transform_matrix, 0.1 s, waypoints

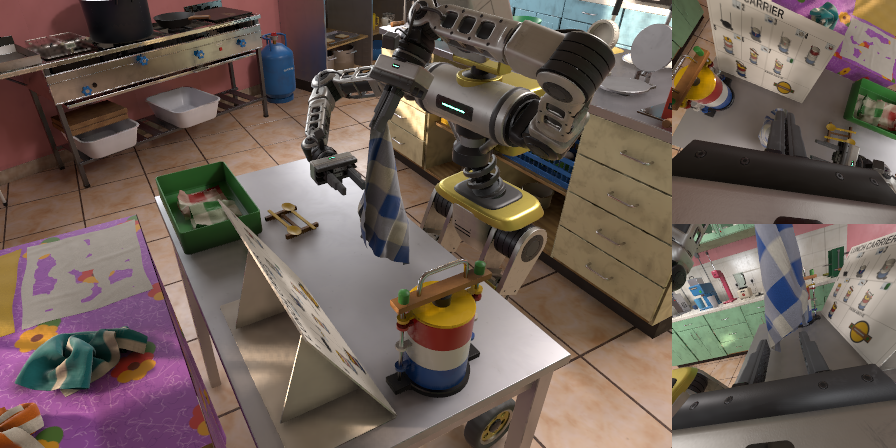R 348 -72 166, 9 99 -7, 100 -9 0, 42. L 387 81 385, 57 4 -82, 8 -100 0, 2. Base. Camera 920 800 757, -43 -71 -56, -84 53 -4
right matrix: 0.009 0.996 0.089 0.348 0.068 -0.090 0.994 -0.072 0.998 -0.003 -0.069 0.166; gripper: 0.042
left matrix: 0.817 0.081 0.571 0.387 0.069 -0.997 0.044 0.081 0.573 0.003 -0.820 0.385; gripper: 0.002
base: 0.000 0.000 0.000

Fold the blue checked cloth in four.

right matrix: 0.007 0.996 0.090 0.348 0.075 -0.090 0.993 -0.072 0.997 0.000 -0.076 0.167
left matrix: 0.816 0.084 0.572 0.387 0.070 -0.996 0.046 0.081 0.574 0.002 -0.819 0.385; gripper: 0.000
